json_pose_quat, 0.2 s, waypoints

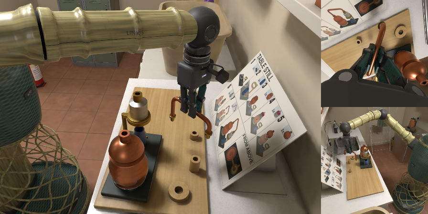R 846 -220 223, 0 0 -100, -67 -74 0, 11. Camera 798 -752 647, -6 78 -63, 100 8 1
{"arm": {"position": [0.846, -0.220, 0.223], "rotation": [0.001, 0.933, -0.359, 0.001], "gripper": 0.011}}

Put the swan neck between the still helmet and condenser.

{"arm": {"position": [0.837, -0.223, 0.236], "rotation": [0.002, 0.960, -0.281, -0.001], "gripper": 0.000}}
